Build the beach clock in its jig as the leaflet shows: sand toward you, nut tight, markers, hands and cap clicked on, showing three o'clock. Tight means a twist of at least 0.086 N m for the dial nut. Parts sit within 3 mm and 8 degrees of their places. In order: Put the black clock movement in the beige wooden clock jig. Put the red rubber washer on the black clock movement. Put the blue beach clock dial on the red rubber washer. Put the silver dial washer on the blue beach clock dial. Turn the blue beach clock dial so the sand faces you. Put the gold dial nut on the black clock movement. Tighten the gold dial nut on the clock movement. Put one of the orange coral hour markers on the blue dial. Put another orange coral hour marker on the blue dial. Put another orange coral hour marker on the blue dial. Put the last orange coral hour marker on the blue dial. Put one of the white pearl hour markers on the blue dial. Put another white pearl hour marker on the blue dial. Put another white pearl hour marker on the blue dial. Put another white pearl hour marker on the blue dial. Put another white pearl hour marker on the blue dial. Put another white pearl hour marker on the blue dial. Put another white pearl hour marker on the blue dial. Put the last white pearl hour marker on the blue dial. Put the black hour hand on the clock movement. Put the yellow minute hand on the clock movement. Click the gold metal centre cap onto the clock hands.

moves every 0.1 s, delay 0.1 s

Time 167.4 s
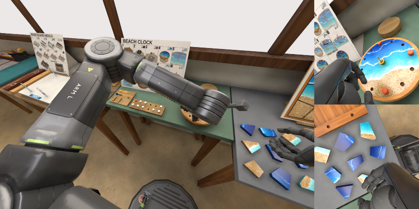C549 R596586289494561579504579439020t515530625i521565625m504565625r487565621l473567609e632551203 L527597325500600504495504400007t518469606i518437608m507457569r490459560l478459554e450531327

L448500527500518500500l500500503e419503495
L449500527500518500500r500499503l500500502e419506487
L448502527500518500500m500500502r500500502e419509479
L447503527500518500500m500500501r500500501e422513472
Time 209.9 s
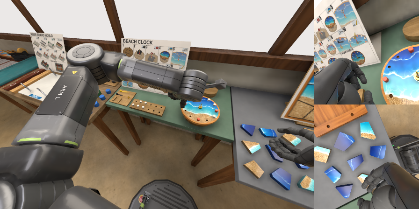C549 R596586289494561579504579439020t515530625i521565625m504565625r487565621l473567609e632551203 L515594338500600505513505401007t518469606i518437608m506456574r490460566l479461559e439536327

L449509520500498501500
L448509520
L448510520500498500500
L448510520
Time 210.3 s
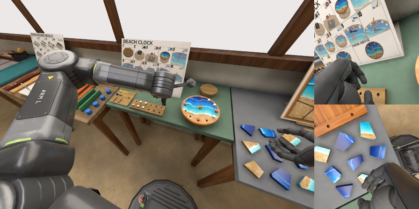C549 R596586289494561579504579439020t515530625i521565625m504565625r487565621l473567609e632551203 L495598347499600504515504401007t518469606i518437608m506456574r490460566l479461559e418539323

L450511519500498500500
L460513515
L473515510
L486510505
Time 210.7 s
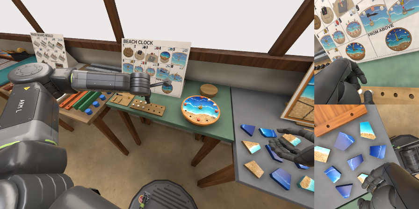C549 R596586289494561579504579439020t515530625i521565625m504565625r487565621l473567609e633551203 L478603354499600504517504402007t518469606i518437608m506456574r490460566l479461559e404544316

L495504501
hold
hold
hold
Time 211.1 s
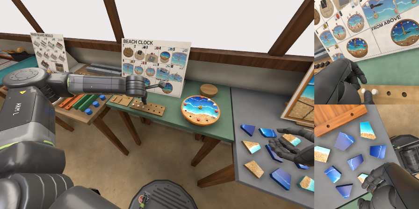C549 R596586289494561579504579439020t515530625i521565625m504565625r487565621l473567609e633551203 L475605355499600504517504402007t518469606i518437608m506456574r490460566l479461559e402545316

L500508499
L500516499
L500520499
L500516499
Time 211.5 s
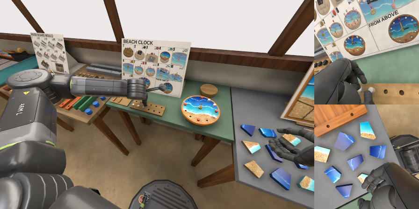C549 R596586289494561579504579439020t515530625i521565625m504565625r487565621l473567609e633551203 L476610354499600504517504402007t518469606i518437608m506456574r490460566l479461559e403547316

L499509499
L499503499
hold
Lt500498500i501503500
Lt500495500i501505500
